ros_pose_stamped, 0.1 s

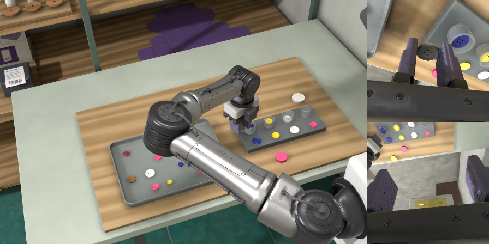R 581 -75 1285, 0 0 -100, 0 -100 0, 94. L 509 186 914, 0 1 -100, 34 -94 -1, 28. Base. Camera -402 622 1949, 68 -19 -71, -32 -95 -5
right_pose: {position: {x: 0.5811, y: -0.0748, z: 1.2854}, orientation: {x: 1.000, y: 0.000, z: 0.000, w: 0.000}}
right_gripper: {position: 0.0940}
left_pose: {position: {x: 0.5086, y: 0.1860, z: 0.9145}, orientation: {x: -0.985, y: -0.172, z: 0.000, w: 0.004}}
left_gripper: {position: 0.0282}
base: {forward: 0.0000, left: 0.0000, turn_left: 0.000}

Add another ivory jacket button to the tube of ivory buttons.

right_pose: {position: {x: 0.5814, y: -0.0749, z: 1.2852}, orientation: {x: 1.000, y: 0.000, z: 0.000, w: 0.000}}
left_pose: {position: {x: 0.5154, y: 0.1318, z: 0.9155}, orientation: {x: -0.975, y: -0.223, z: -0.001, w: 0.000}}
left_gripper: {position: 0.0000}
base: {forward: 0.0001, left: 0.0000, turn_left: 0.000}
